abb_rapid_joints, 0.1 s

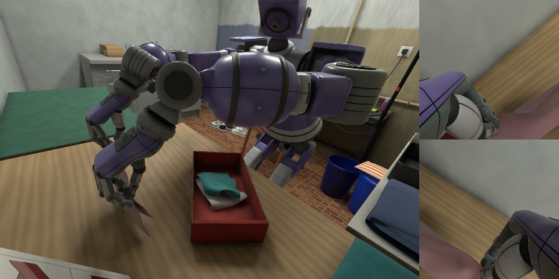R joints 114 12 -78 65 52 -75 55, 684 -9 137, -4 2 -100, 100 -3 -4, 0, tips 13 37 125, 18 50 125, 5 49 125, -12 47 122. L joints 121 35 -92 69 74 -58 32, 698 181 136, -4 -1 -100, -99 13 3, 0, tips 14 -42 123, 22 -47 125, 4 -52 127, -13 -47 122. Torso joints 376. Base. Camera 749 484 406, -55 -70 -46, -81 58 8
T_ROB_R: MoveAbsJ [113.7,12.1,-78.3,64.6,52.1,-74.8,55.2], vmax, fine, tool0;
T_ROB_R: g_MoveTo 0.0;
T_ROB_R: Set_thumb [12.6,36.6,125.0];
T_ROB_R: Set_index [18.0,49.8,125.2];
T_ROB_R: Set_middle [4.6,49.4,124.9];
T_ROB_R: Set_ring [-12.2,46.9,121.7];
T_ROB_L: MoveAbsJ [120.8,35.1,-91.7,69.0,74.0,-57.6,32.1], vmax, fine, tool0;
T_ROB_L: g_MoveTo 0.0;
T_ROB_L: Set_thumb [13.6,-41.5,123.4];
T_ROB_L: Set_index [22.0,-46.9,124.5];
T_ROB_L: Set_middle [4.1,-52.5,126.6];
T_ROB_L: Set_ring [-12.7,-47.1,122.0];
Set_torso [376.3];
Set_base [0.0,0.0,0.0];

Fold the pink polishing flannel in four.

T_ROB_R: Set_thumb [17.2,57.4,118.0];
T_ROB_R: Set_index [19.3,37.2,120.3];
T_ROB_R: Set_middle [4.2,46.1,123.6];
T_ROB_R: Set_ring [-12.2,46.8,121.7];
T_ROB_L: Set_thumb [17.3,-56.4,117.3];
T_ROB_L: Set_index [19.7,-38.3,121.0];
T_ROB_L: Set_middle [4.1,-46.1,123.0];
T_ROB_L: Set_ring [-12.6,-46.9,122.0];
Set_base [-0.1,-0.2,0.0];
